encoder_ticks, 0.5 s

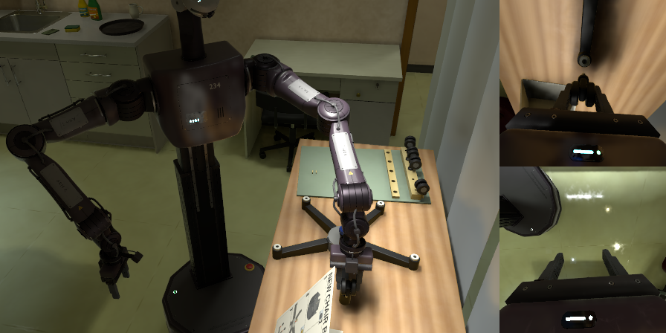R joints 68 79 -119 108 -41 -18 -128, 286 -382 1, 0 0 -100, 86 -50 0, 75. L joints 80 23 -101 45 -64 5 84, 657 220 115, 14 -8 -99, 50 86 0, 41. Torso joints 829. Base. Camera 1352 -314 1127, -77 28 -58, 37 93 -4
2817,2950,696,3280,1577,1841,595,75,2963,2308,895,2560,1325,2105,3007,41,829,0,0,2048

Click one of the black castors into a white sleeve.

2817,2950,696,3279,1577,1841,594,75,2958,2382,913,2673,1326,2066,3033,31,829,0,0,2048
